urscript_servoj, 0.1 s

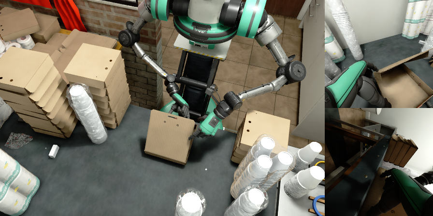R joints 17 41 -76 107 -64 -28 21, 376 -3 27, 93 2 -37, -3 100 0, 71, tips 15 -12 123, 16 105 124, 6 44 74, -10 40 66, -21 39 60. L joints 33 53 -44 113 53 -50 52, 485 109 177, -5 -51 -86, -100 9 1, 67, tips 15 12 123, 15 -96 126, 7 -43 74, -10 -40 66, -21 -39 59. Torso joints 333. Base. Camera 1053 185 1192, -51 -21 -83, -35 94 -2
servoj([0.2965, 0.7156, -1.3260, 1.8609, -1.1131, -0.4885, 0.3744]) # right
rq_move(65) # right
set_thumb([0.015, -0.012, 0.123]) # right
set_index([0.016, 0.105, 0.124]) # right
set_middle([0.006, 0.044, 0.074]) # right
set_ring([-0.010, 0.040, 0.066]) # right
set_little([-0.021, 0.039, 0.060]) # right
servoj([0.5797, 0.9218, -0.7695, 1.9698, 0.9308, -0.8682, 0.9013]) # left
rq_move(77) # left
set_thumb([0.015, 0.012, 0.123]) # left
set_index([0.015, -0.096, 0.126]) # left
set_middle([0.007, -0.043, 0.074]) # left
set_ring([-0.010, -0.040, 0.066]) # left
set_little([-0.021, -0.039, 0.059]) # left
set_torso([0.333])
set_base([0.000, 0.000, 0.0000])

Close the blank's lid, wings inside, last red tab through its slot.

servoj([0.2966, 0.7153, -1.3263, 1.8609, -1.1116, -0.4896, 0.3727]) # right
rq_move(64) # right
set_ring([-0.010, 0.041, 0.066]) # right
set_little([-0.021, 0.039, 0.059]) # right
rq_move(70) # left
set_index([0.015, -0.103, 0.125]) # left
set_base([0.000, 0.000, -0.0003])
